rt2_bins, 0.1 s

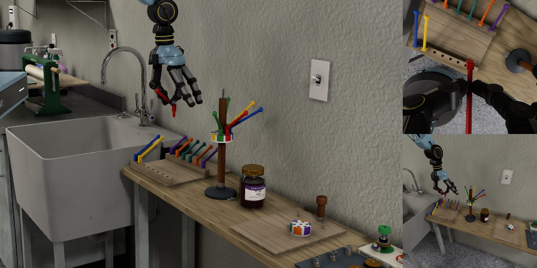R 601 305 279, 7 1 -100, 81 -58 5, 1, tips 0 -14 175, 30 94 177, 0 11 178, -30 105 173. Camera 579 -1423 612, 7 96 -25, 100 -7 1

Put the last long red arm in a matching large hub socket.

0 135 122 132 127 129 89 255 128 128 128 128 128 128 128 128 128 128 128 128
